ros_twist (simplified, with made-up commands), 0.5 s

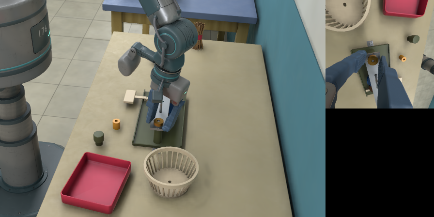R 561 -308 83, -18 7 -98, -91 38 19, 35. Camera 656 -1173 771, -7 80 -60, 99 12 5

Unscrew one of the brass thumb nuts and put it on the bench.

twist: {linear: {x: 0.029, y: 0.017, z: -0.001}, angular: {x: 0.00, y: -0.02, z: -2.21}}
gripper: {position: 0.035}
